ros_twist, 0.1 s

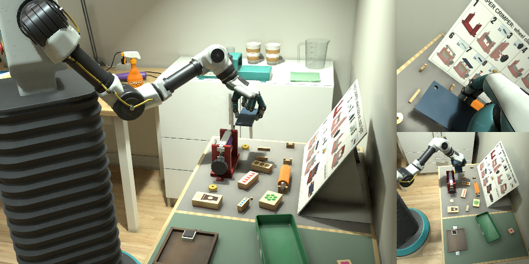R 582 -283 167, -1 0 -100, 77 -64 -1, 49, tips 15 14 124, 23 78 126, 6 77 125, -10 42 56, -22 42 51. Base. Camera -113 -1438 728, 37 83 -42, 90 -42 -4

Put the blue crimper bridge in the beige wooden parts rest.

twist: {linear: {x: 0.182, y: 0.013, z: -0.119}, angular: {x: 0.02, y: 0.00, z: 0.08}}
gripper: {position: 0.034}
thumb: {thumb_x: 0.000, thumb_y: 0.000, thumb_z: 0.000}
index: {index_x: 0.000, index_y: 0.000, index_z: 0.000}
middle: {middle_x: 0.000, middle_y: 0.000, middle_z: 0.000}
ring: {ring_x: 0.000, ring_y: 0.000, ring_z: 0.000}
little: {little_x: 0.000, little_y: 0.000, little_z: 0.000}
cmd_vel: {linear: {x: 0.000, y: 0.000}, angular: {z: 0.00}}
